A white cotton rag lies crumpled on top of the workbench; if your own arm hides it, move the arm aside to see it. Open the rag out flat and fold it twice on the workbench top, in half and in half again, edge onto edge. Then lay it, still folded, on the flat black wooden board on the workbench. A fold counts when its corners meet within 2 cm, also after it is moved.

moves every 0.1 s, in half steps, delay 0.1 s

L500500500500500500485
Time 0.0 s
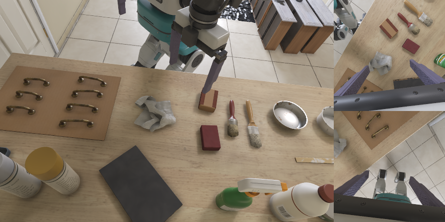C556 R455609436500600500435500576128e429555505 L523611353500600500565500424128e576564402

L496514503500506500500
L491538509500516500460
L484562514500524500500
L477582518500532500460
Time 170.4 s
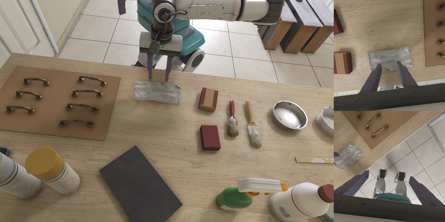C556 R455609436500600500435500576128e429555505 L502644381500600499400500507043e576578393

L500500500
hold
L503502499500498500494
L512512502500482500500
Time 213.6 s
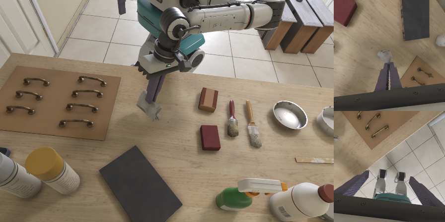C556 R455609436500600500435500576128e429555505 L494641349479596483427473437006e577581392

L473496414485498515500
L471498413485498515500
L470498415485500515500
L472498415485500515500
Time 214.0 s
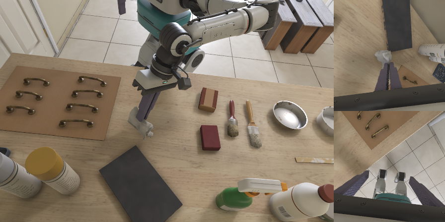C556 R455609436500600500435500576128e429555505 L488640330469591474431459440006e573580390

L473498414485500515500
L473498414485500515500
L471498413485500515500
L471498413485500515500
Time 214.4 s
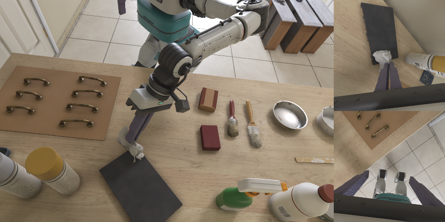C556 R455609436500600500435500576128e429555505 L482640311459584465436447445006e565582386

L472498415487500516500
L472498415487500516500
L474498416485498515500
L476498429487498511500
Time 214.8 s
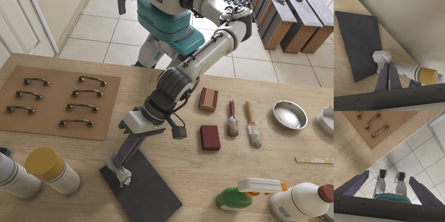C556 R455609436500600500435500576128e429555505 L475639293450576458442435450005e555586382

L482498448491500509500
L490498472
hold
hold
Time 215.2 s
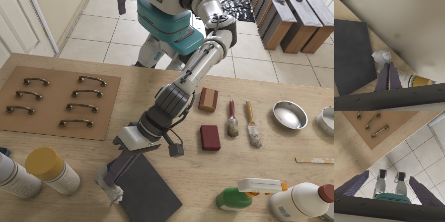C556 R455609436500600500435500576128e429555505 L472639284447571454446430454005e545592380

hold
hold
hold
hold
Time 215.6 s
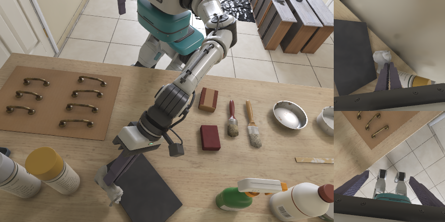C556 R455609436500600500435500576128e429555505 L472639284447571454446430454005e545592380

hold
L501500498499500502500
L502502501
L509516509504500497500
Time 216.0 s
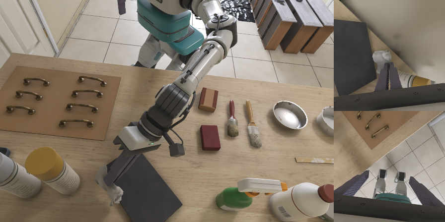C556 R455609436500600500435500576128e429555505 L472639283446571454446429454005e545592380

L519530516505500494500
L525540522506500492500
L529544526506500492500
L531542527508500493500e524488506
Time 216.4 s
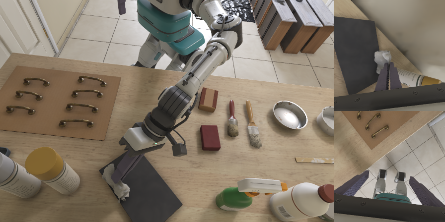C556 R455609436500600500435500576128e429555505 L476646287450575457443434451005e549592380

L531540527509500491500e520490506
L531536527507500490500e522496505
L531534527506500492500
L528530524505500496500
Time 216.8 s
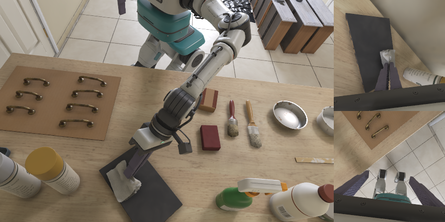C556 R455609436500600500435500576128e429555505 L483654293455580461439440448005e555590381

L525526522
L525522522503500499500
L521518520
L512510511501500498500
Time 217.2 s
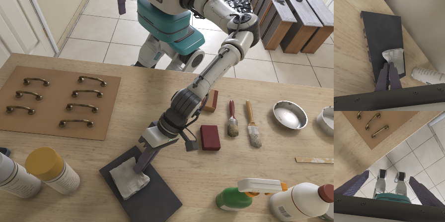C556 R455609436500600500435500576128e429555505 L489660298456582462438442447005e562591382

L503504504
hold
hold
L500500500500500500517
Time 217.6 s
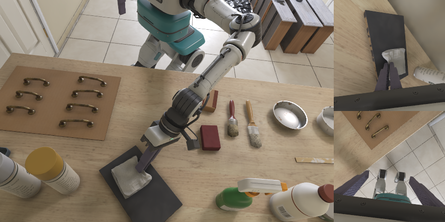C556 R455609436500600500435500576128e429555505 L490661299457582463438443446005e564591383

hold
hold
hold
hold
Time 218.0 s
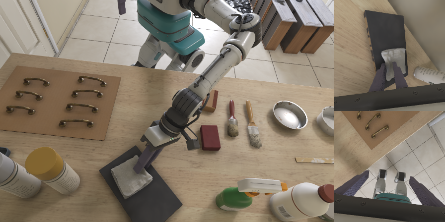C556 R455609436500600500435500576128e429555505 L490661299457582463438443446022e564591383

hold
L502498501
L512484508
L520466517501500498520
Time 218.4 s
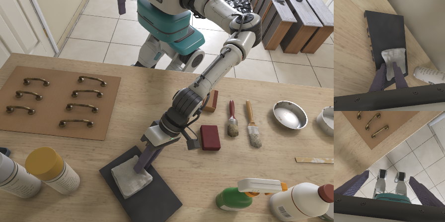C556 R455609436500600500435500576128e429555505 L490660299457582463438443446023e564591383

L525448522505500494500
L525436522510500489540
L522428518516500481540
L519424516521500477540
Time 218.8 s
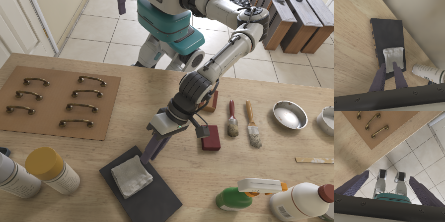C556 R455609436500600500435500576128e429555505 L496648304462586467435449444029e568587385

L511436513519500481540
L508454511513500484539
L504478505506500492500
L499492502
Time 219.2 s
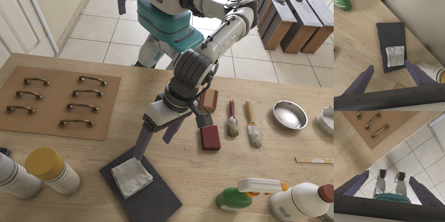C556 R455609436500600500435500576128e429555505 L499635306474594477429465439100e556579385

hold
L500500500
L501502498500500500491
L497508489496494503500
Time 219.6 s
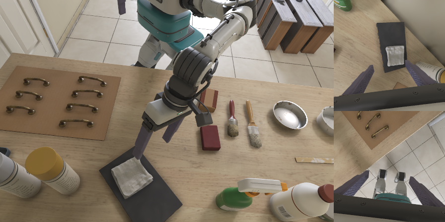C556 R455609436500600500435500576128e429555505 L498635306474594478429466439100e555579385

L488514480491488504475
L481520472487482507500
L477524466484478510472
L476528463483478511500
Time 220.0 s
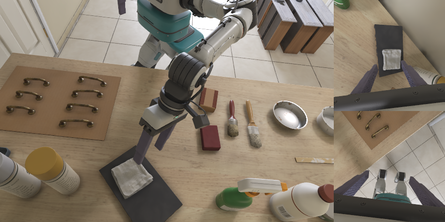C556 R455609436500600500435500576128e429555505 L495639302473591468437458434065e556580385

L475528462482478513484
L476528460481476510500
L475526462481476510483
L475526462483476511500
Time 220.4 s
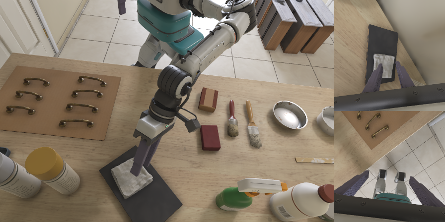C556 R455609436500600500435500576128e429555505 L490645293473583451454444431031e555581384

L477528461482476513485
L476528463483476511500e454492498
L477524466483478511493
L481518472485482508500
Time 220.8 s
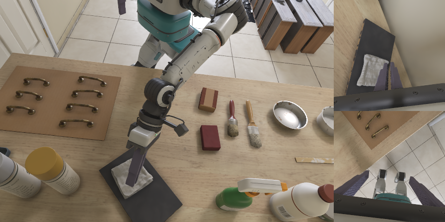C556 R455609436500600500435500576128e429555505 L484651285476573436472432432000e548580384

L487514482490488506500
L492506489
L499502497499498502500
hold
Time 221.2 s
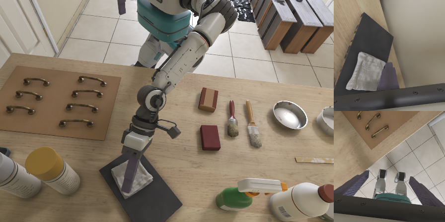C556 R455609436500600500435500576128e429555505 L482654281478568430480427435000e540580383

L500498500
L499502497
L498512495
L498522490
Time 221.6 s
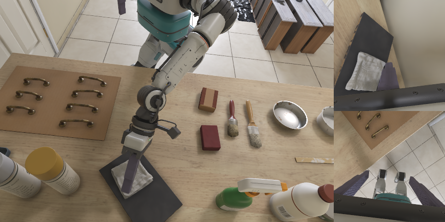C556 R455609436500600500435500576128e429555505 L482654281478568430480427435000e540581383

L498522487
L497520489
L496516491
L497514492
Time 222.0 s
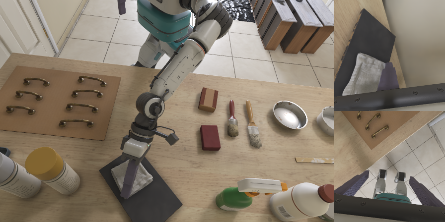C556 R455609436500600500435500576128e429555505 L481659279478568430480427435000e538584382

L497512492
L499510493
L498510495
L499510497
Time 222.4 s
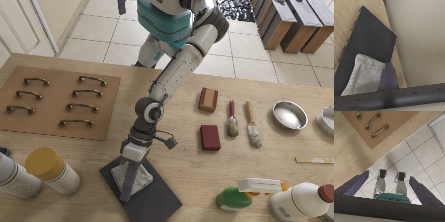C556 R455609436500600500435500576128e429555505 L481661277478568430480427435000e536588381

hold
L500508500
hold
hold
